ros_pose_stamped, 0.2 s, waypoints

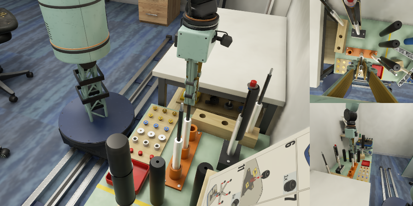R 171 -728 315, 0 0 -100, -78 -63 0, 12. Base. Camera -213 -1197 799, 36 67 -65, 88 -48 0
pose: {position: {x: 0.1714, y: -0.7282, z: 0.3148}, orientation: {x: -0.902, y: 0.431, z: -0.001, w: 0.000}}
gripper: {position: 0.0120}
base: {forward: 0.0000, left: 0.0000, turn_left: 0.000}

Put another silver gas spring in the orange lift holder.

pose: {position: {x: 0.1716, y: -0.7283, z: 0.3158}, orientation: {x: -0.902, y: 0.431, z: 0.000, w: -0.003}}
gripper: {position: 0.0323}
base: {forward: 0.0001, left: 0.0001, turn_left: 0.000}
